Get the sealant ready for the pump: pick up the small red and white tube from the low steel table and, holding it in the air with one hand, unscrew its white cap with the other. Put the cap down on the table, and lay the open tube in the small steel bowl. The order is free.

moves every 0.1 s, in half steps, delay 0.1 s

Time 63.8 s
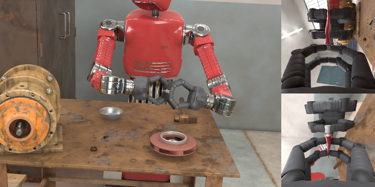C516 R532588582597515520489597477004t520491630i518511630m482509631r482493631e456590649 L529584565402482488485595474005t518511630i518490630m482496630r482506629e597599653

R501498502491512548500 L501492502507488455500
R498496501493512547500 L500492500509488454500
R498498501493512547500e478464485 L500492500509490452500e551448488
R501498502493512545500 L501492502507490453500e543440483
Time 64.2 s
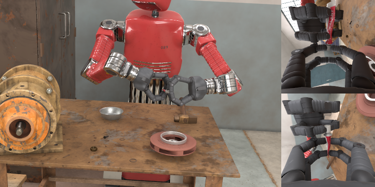C516 R531589582587549510455585474004t520491630i518511630m482509631r482493631e449587648 L529584565404517479521596481005t517511630i518490630m482496630r482506629e609593654

R501498502491512548500 L501492502507488453500e530438483
R499496503491510548500 L499492503507488455500e516436479
R499496503493510545500 L501492502509488454500
R500500500493512545500 L500496500509488454500
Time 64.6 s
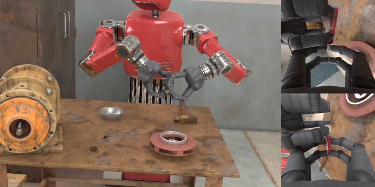C516 R530590582565576500426562474004t520491630i518511630m482509631r482493631e448577644 L529585565417550474554584488005t517511630i518490630m482496630r482506629e616580650

R500498500493510541500 L500494500508490461500
R499496503495508529500 L501492502505494471500i499526479
R498498501497506516500 L501496502502496482500
R499498503499502504500t498516489i501477483r501528476 L501496502
